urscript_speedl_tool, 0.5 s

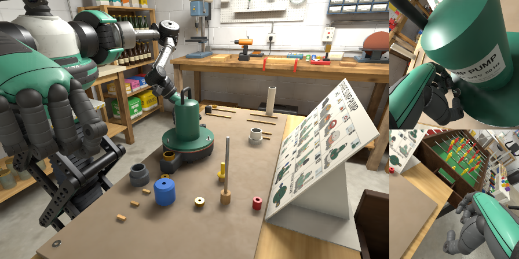R -148 128 205, 0 100 0, 94 0 -34, 24, tips 17 20 106, 16 74 108, 6 43 74, -10 40 66, -21 39 60. L -40 362 785, 1 100 2, -100 1 0, 14, tips 17 -26 107, 18 -67 108, 6 -44 74, -10 -41 65, -22 -40 58. Base. Camera 1254, -1 43 90, 100 3 0

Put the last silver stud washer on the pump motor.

speedl(in_tool([0.033, -0.120, 0.133, 0.00, 0.01, -0.11]), a=5) # right
rq_move(218) # right
set_thumb([-0.001, 0.003, -0.002]) # right
set_index([0.001, -0.011, -0.004]) # right
set_middle([0.000, 0.000, -0.002]) # right
set_ring([0.000, 0.000, 0.000]) # right
set_little([-0.001, 0.000, -0.002]) # right
speedl(in_tool([-0.016, -0.055, -0.131, 0.01, 0.00, 0.19]), a=5) # left
rq_move(217) # left
set_thumb([0.000, 0.000, 0.000]) # left
set_index([0.000, 0.000, 0.000]) # left
set_middle([0.000, 0.000, 0.000]) # left
set_ring([0.000, 0.000, 0.000]) # left
set_little([0.000, 0.000, 0.000]) # left
set_base([0.000, 0.000, 0.000])
